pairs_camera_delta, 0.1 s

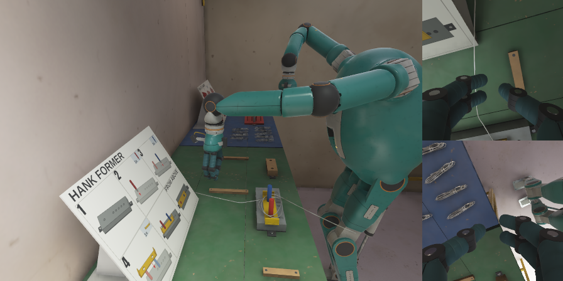R 389 -172 1365, 3 94 33, 88 13 -45, 16, tips 0 -17 145, 12 16 147, -12 16 147. L 11 111 879, 0 94 34, 43 -30 85, 13, tips 0 16 146, 12 -14 147, -12 -15 147. Base. Camera 494, -3 -94 -33

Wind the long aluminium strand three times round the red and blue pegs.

R: position x=+0 y=+0 z=+0 grip=+1 thumb thumb_x=+0 thumb_y=+0 thumb_z=+0 index index_x=+0 index_y=+0 index_z=+0 middle middle_x=+0 middle_y=+0 middle_z=+0 | L: position x=-4 y=+23 z=-14 grip=+1 thumb thumb_x=+0 thumb_y=+0 thumb_z=+0 index index_x=+0 index_y=+0 index_z=+0 middle middle_x=+0 middle_y=+0 middle_z=+0 | base forward=+0 left=+0 turn_left=+0.0
